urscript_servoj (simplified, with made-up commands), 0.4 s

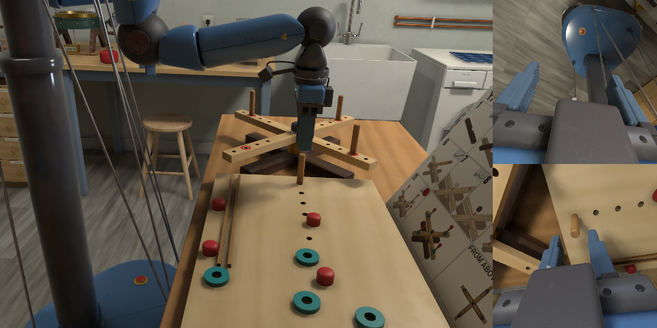R joints 24 -4 106 0 -102 1, 381 -350 127, 0 0 -100, -43 -90 0, 36. L joints -7 -46 141 0 -96 7, 165 205 175, 0 0 -100, 0 -100 0, 94. Torso joints 840. Base. Camera -48 -1035 438, 36 83 -42, 92 -39 3
right: servoj([0.4205, -0.0698, 1.8514, 0.0005, -1.7823, 0.0191])
right: rq_move(157)
left: servoj([-0.1241, -0.7986, 2.4670, -0.0001, -1.6686, 0.1242])
left: rq_move(0)
set_torso([0.840])
set_base([0.000, 0.000, 0.0000])

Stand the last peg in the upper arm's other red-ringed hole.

right: servoj([0.4183, -0.0714, 1.7472, -0.0013, -1.6776, 0.0205])
left: servoj([-0.1230, -0.7978, 2.4666, -0.0001, -1.6692, 0.1231])
set_base([0.000, 0.000, 0.0001])
